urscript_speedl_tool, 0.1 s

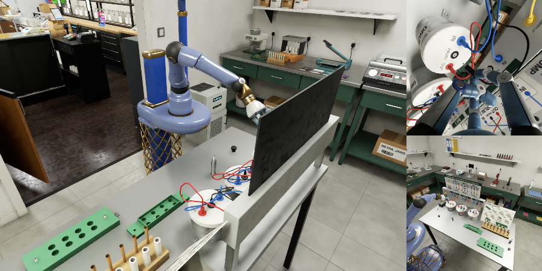R 309 568 1005, 55 66 -51, 50 -75 -43, 16, tips 0 28 101, 8 5 143, -9 5 144. Base. Camera 794, 1 51 86, 100 -2 0

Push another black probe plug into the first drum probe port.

speedl(in_tool([-0.064, -0.027, 0.146, -0.10, -0.02, 0.07]), a=5)
rq_move(255)
set_thumb([0.000, 0.000, 0.000])
set_index([0.000, 0.000, 0.000])
set_middle([0.000, 0.000, 0.000])
set_base([0.000, 0.000, 0.00])
